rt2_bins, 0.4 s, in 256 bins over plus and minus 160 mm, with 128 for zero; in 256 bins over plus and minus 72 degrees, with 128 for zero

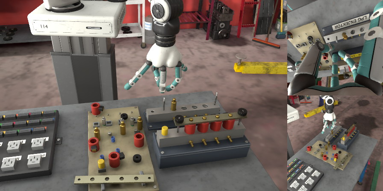R 352 388 1009, 0 1 -100, 84 55 0, 20, tips 0 -17 146, 113 -37 129, 11 15 146, -11 15 146, -110 -36 132. Camera 1068 368 1477, -81 -5 -58, -6 100 1

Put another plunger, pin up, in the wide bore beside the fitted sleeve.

0 150 69 109 128 127 191 227 128 129 128 127 128 128 127 128 128 128 128 128 128 128 128
